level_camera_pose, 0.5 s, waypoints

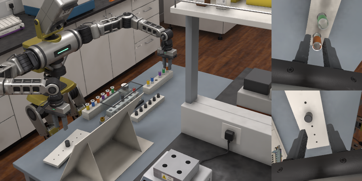R -403 945 1320, 0 100 0, -88 0 48, 40. L 124 1000 1944, -1 100 0, -80 0 61, 25. Base. Camera 1071, -3 51 86, 100 7 0
R399736580500600500412500548040 L531750736499600500420500561025 B500500500

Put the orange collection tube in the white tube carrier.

L531746736500600500420500561010
